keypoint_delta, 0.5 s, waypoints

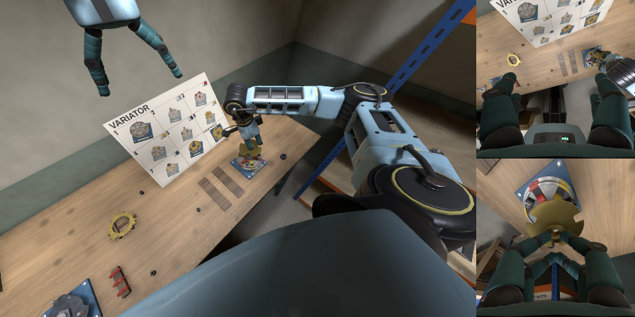R 64 485 398, 32 94 9, -25 -1 97, 11, tips 18 -14 131, 19 14 132, -19 5 130, -19 -5 130. L -188 165 303, 0 100 0, 89 0 45, 112, tips 19 66 131, 19 -66 131, -19 -66 131, -19 66 131. Base. Camera 620, 0 83 55, 100 0 0

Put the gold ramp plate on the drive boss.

R499509490497500510503500489t500521490i500466479m500474482r500526482 L500500500 B500500500
